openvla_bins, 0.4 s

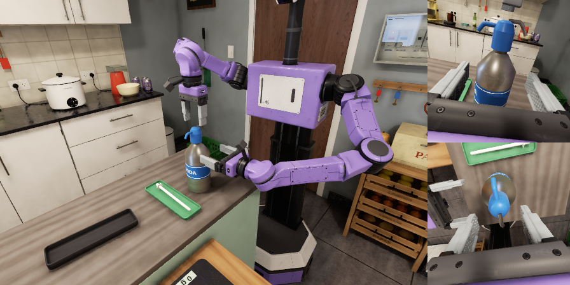R -68 -83 815, 3 89 45, -73 -28 62, 70. L -1 40 811, -74 -29 61, 67 -35 65, 94. Base. Camera 588, -3 -89 -45

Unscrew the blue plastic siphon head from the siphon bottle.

129 162 144 128 126 127 190 88 113 161 128 128 128 255 128 128 128
